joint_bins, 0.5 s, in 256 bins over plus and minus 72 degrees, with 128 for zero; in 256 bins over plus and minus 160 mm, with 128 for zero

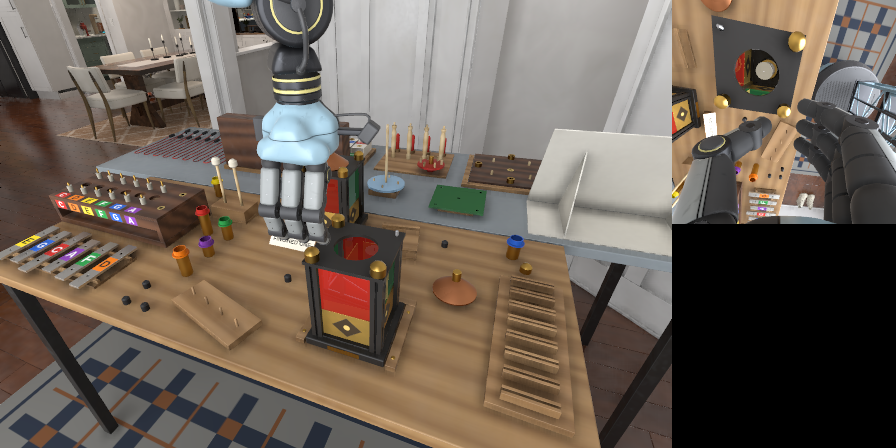R joints -41 33 -80 120 38 61 122, 534 -188 262, -1 0 -100, -100 1 1, 33, tips 0 -29 176, 30 26 178, 0 27 178, -30 26 178. Torso joints 481. Base. Camera 99 -362 541, 81 25 -53, 27 -96 -4

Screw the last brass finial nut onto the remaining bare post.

128 128 128 128 128 128 128 54 128 128 128 128 128 128 128 128 128 128 128 128 128 128 128 128
